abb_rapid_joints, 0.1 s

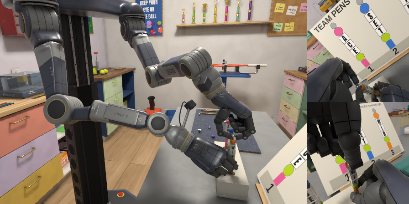R joints 4 31 -42 55 -12 -19 91, 665 21 78, 38 65 -66, 91 -39 14, 0, tips 15 36 124, 16 57 125, 7 45 64, -10 43 56, -22 42 51. L joints -20 54 -13 47 -20 -79 57, 662 25 157, 0 0 -100, -89 -45 0, 3, tips 19 -34 106, 18 -58 109, 6 -45 79, -10 -41 70, -22 -40 62. Torso joints 667. Base. Camera 826 -493 412, -64 72 -28, 75 66 -2
T_ROB_R: MoveAbsJ [4.0,31.4,-42.0,54.8,-11.5,-19.0,91.2], vmax, fine, tool0;
T_ROB_R: g_MoveTo 0.0;
T_ROB_R: Set_thumb [15.2,35.9,123.9];
T_ROB_R: Set_index [16.0,56.5,125.3];
T_ROB_R: Set_middle [6.8,44.7,63.7];
T_ROB_R: Set_ring [-10.1,42.8,56.5];
T_ROB_R: Set_little [-21.8,41.7,51.1];
T_ROB_L: MoveAbsJ [-19.9,53.8,-12.9,47.2,-19.9,-78.9,56.5], vmax, fine, tool0;
T_ROB_L: g_MoveTo 3.0;
T_ROB_L: Set_thumb [18.8,-33.6,106.3];
T_ROB_L: Set_index [18.4,-58.2,108.5];
T_ROB_L: Set_middle [5.9,-45.0,78.6];
T_ROB_L: Set_ring [-10.2,-40.7,69.8];
T_ROB_L: Set_little [-21.6,-39.9,62.3];
Set_torso [666.9];
Set_base [0.0,0.0,0.0];

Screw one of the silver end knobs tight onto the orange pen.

T_ROB_R: MoveAbsJ [4.1,31.3,-42.0,54.9,-11.5,-19.0,91.1], vmax, fine, tool0;
T_ROB_R: Set_thumb [16.1,41.9,121.9];
T_ROB_R: Set_index [17.1,48.9,122.2];
T_ROB_R: Set_middle [6.7,44.7,63.6];
T_ROB_R: Set_ring [-10.2,43.1,56.4];
T_ROB_R: Set_little [-21.5,41.7,51.0];
T_ROB_L: g_MoveTo 0.0;
T_ROB_L: Set_thumb [18.7,-35.7,106.0];
T_ROB_L: Set_index [19.2,-54.9,107.3];
T_ROB_L: Set_middle [5.9,-45.1,78.8];
T_ROB_L: Set_ring [-10.2,-40.7,69.9];
T_ROB_L: Set_little [-21.5,-40.0,62.4];
Set_base [0.1,0.0,0.0];
